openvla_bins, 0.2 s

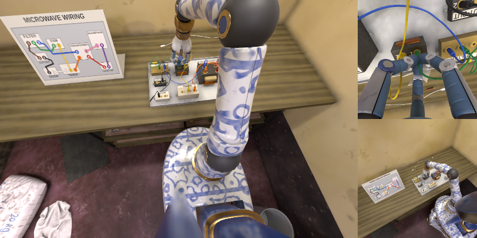R 4 -289 703, -8 37 93, -82 -55 15, 0, tips 0 -7 146, 9 5 147, -7 5 146. Base. Head -7 66. Camera 1456, 0 -41 -91

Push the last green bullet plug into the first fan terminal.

128 130 133 128 128 128 0 128 128 128 128 128 128 128 128 128 128 128 128 128 128
